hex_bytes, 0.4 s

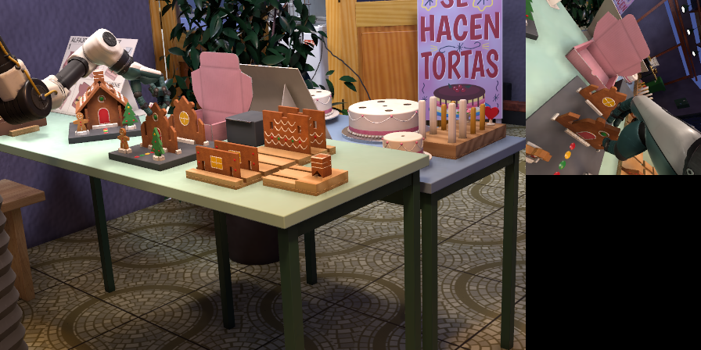R -321 399 2040, 26 95 -19, 71 -5 70, 27, tips 15 26 124, 23 67 126, 7 68 125, -9 40 66, -21 39 59. Base. Camera 536, -2 29 96, 100 7 0

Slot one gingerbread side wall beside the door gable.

7EB801672800800800ACE7FE7E58008008278007F48197FF800800800800800800800800800
